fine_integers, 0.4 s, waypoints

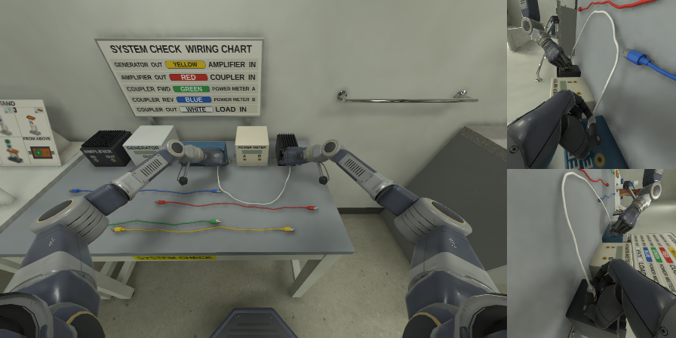R 701 -160 41, 68 4 -73, -5 100 0, 3, tips 19 33 106, 18 58 107, 6 45 63, -10 43 56, -22 42 51. L 696 160 41, 68 -4 -73, 6 100 1, 3, tips 19 -33 107, 18 -58 108, 6 -45 63, -10 -43 55, -22 -41 51. Base. Head 0 44. Camera 113 0 565, 72 0 -69, 0 -100 0
70112,-15971,4095,-627,23909,276,285,1890,3329,10650,1849,5758,10738,625,4470,6298,-1048,4300,5601,-2198,4170,5088,69629,15964,4107,813,23871,-205,293,1923,-3330,10669,1833,-5753,10814,630,-4492,6265,-989,-4344,5536,-2185,-4148,5072,0,0,0,13,7674

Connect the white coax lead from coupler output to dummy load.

71054,-16081,4028,-545,23914,238,0,1938,5326,9556,2252,3954,9557,623,4468,6308,-1061,4309,5578,-2211,4163,5124,70590,16164,4065,755,23840,-173,0,2039,-5343,9537,2298,-3849,9524,631,-4368,6320,-1013,-4293,5591,-2146,-4148,5078,11,10,3,12,7671
